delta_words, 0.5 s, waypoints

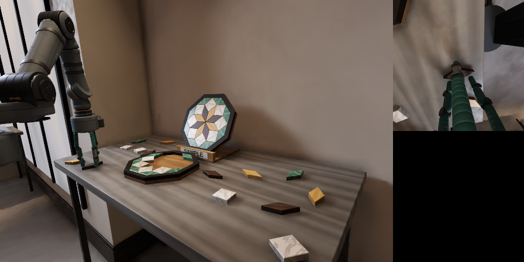R -467 293 884, 0 100 0, -15 0 -99, 56. Base. Camera 317, -1 21 98, 100 6 0

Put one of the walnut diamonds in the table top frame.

R left 1 down 1 tipaway 0 close 18
